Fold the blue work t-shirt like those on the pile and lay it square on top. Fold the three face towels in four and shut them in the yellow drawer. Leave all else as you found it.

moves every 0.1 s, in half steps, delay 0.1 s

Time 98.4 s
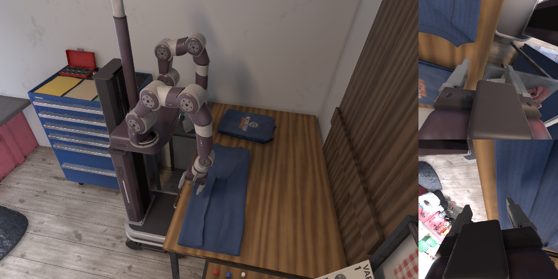C540 R483749456467594504593534487080e488627461 L495743568500600500401500513081e488617569

R538482505496518495500 L503500490500484500500
R553476508494526492500 L506500488500478500500
R565474515493532490500 L508500487499474498500
R570476518495532489500 L507500485499472498500
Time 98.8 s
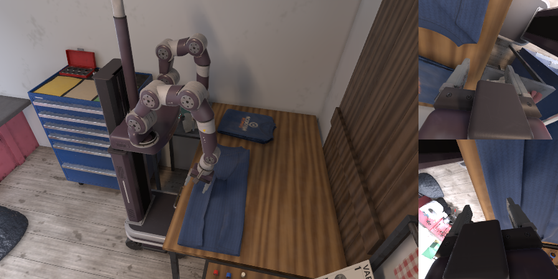C540 R492745457471595505592530473080e488625463 L497743565499600500400499500081e489617567

R570478521495532489500 L507500485500470500500
R568482525493532490500 L507500485500472500500
R566486529493532490500 L507502485500472500500
R565488532495534489500 L505502486500472500500
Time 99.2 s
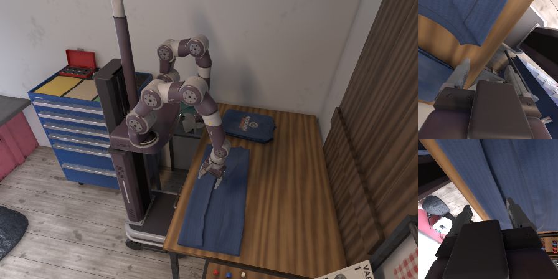C540 R508741462479598506584521450080e490623468 L499743562500600500402500478081e491617564

R562488534495532489500 L505502486499472498500
R558490539495532489500 L505502486499472498500
R555494542495532489500 L507502485500472500500
R552496544495532489500 L507504485500470500500
